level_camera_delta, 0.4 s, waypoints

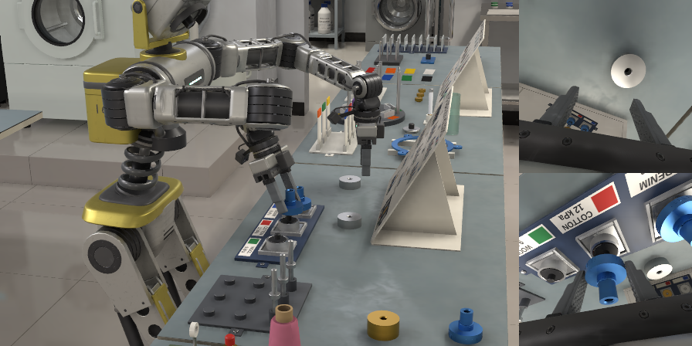R 49 672 1757, 36 91 -19, 48 0 88, 56. L 254 680 2034, 0 100 0, 7 0 100, 76. Base. Camera 1567, -1 32 95, 100 2 0

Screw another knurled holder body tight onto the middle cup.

R496517507500500500494 L500500500 B500500500
